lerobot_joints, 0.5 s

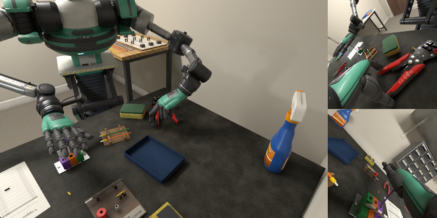R joints 89 50 -110 109 -9 -50 92, 606 -132 52, 57 -3 -82, 79 30 54, 30, tips 55 104 75, 27 143 97, 4 154 102, -18 145 97, -40 123 85. L joints 62 45 -56 76 102 -83 -83, 519 206 17, 1 -3 -100, 23 97 -2, 94, tips 15 8 124, 23 -102 125, 6 -101 125, -10 -40 66, -21 -39 59. Torso joints 224. Base. Camera 1059 -67 457, -76 36 -54, 43 90 0
{"right_j1.pos": 88.9, "right_j2.pos": 49.8, "right_j3.pos": -109.7, "right_j4.pos": 109.1, "right_j5.pos": -9.1, "right_j6.pos": -50.3, "right_j7.pos": 92.3, "right_grip.pos": 31, "right_thumb_x.pos": 55.4, "right_thumb_y.pos": 103.8, "right_thumb_z.pos": 74.8, "right_index_x.pos": 26.6, "right_index_y.pos": 143.5, "right_index_z.pos": 96.9, "right_middle_x.pos": 4.0, "right_middle_y.pos": 153.7, "right_middle_z.pos": 102.2, "right_ring_x.pos": -17.6, "right_ring_y.pos": 144.7, "right_ring_z.pos": 97.4, "right_little_x.pos": -40.0, "right_little_y.pos": 122.7, "right_little_z.pos": 85.3, "left_j1.pos": 62.3, "left_j2.pos": 45.3, "left_j3.pos": -55.7, "left_j4.pos": 75.5, "left_j5.pos": 102.5, "left_j6.pos": -83.4, "left_j7.pos": -83.1, "left_grip.pos": 98, "left_thumb_x.pos": 15.2, "left_thumb_y.pos": 7.9, "left_thumb_z.pos": 124.1, "left_index_x.pos": 23.2, "left_index_y.pos": -101.5, "left_index_z.pos": 125.1, "left_middle_x.pos": 6.1, "left_middle_y.pos": -101.5, "left_middle_z.pos": 125.3, "left_ring_x.pos": -9.6, "left_ring_y.pos": -40.0, "left_ring_z.pos": 65.7, "left_little_x.pos": -20.9, "left_little_y.pos": -39.1, "left_little_z.pos": 59.4, "t1.pos": 223.7, "forward.pos": 0.0, "left.pos": 0.0, "turn_left.pos": 0.0}

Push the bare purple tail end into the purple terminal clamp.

{"right_j1.pos": 89.6, "right_j2.pos": 51.3, "right_j3.pos": -109.3, "right_j4.pos": 107.8, "right_j5.pos": -5.7, "right_j6.pos": -45.4, "right_j7.pos": 93.6, "right_grip.pos": 32, "right_thumb_x.pos": 55.5, "right_thumb_y.pos": 104.1, "right_thumb_z.pos": 75.1, "right_index_x.pos": 26.7, "right_index_y.pos": 142.7, "right_index_z.pos": 97.4, "right_middle_x.pos": 4.1, "right_middle_y.pos": 153.8, "right_middle_z.pos": 102.4, "right_ring_x.pos": -17.6, "right_ring_y.pos": 144.9, "right_ring_z.pos": 97.2, "right_little_x.pos": -39.3, "right_little_y.pos": 122.5, "right_little_z.pos": 85.9, "left_j1.pos": 62.3, "left_j2.pos": 45.2, "left_j3.pos": -55.7, "left_j4.pos": 75.4, "left_j5.pos": 102.5, "left_j6.pos": -83.4, "left_j7.pos": -83.1, "left_grip.pos": 98, "left_thumb_x.pos": 15.1, "left_thumb_y.pos": 7.6, "left_thumb_z.pos": 124.2, "left_index_x.pos": 23.3, "left_index_y.pos": -101.6, "left_index_z.pos": 125.1, "left_middle_x.pos": 6.2, "left_middle_y.pos": -101.8, "left_middle_z.pos": 125.3, "left_ring_x.pos": -9.7, "left_ring_y.pos": -40.0, "left_ring_z.pos": 65.7, "left_little_x.pos": -21.5, "left_little_y.pos": -39.2, "left_little_z.pos": 59.0, "t1.pos": 223.8, "forward.pos": 0.1, "left.pos": -0.1, "turn_left.pos": 0.0}
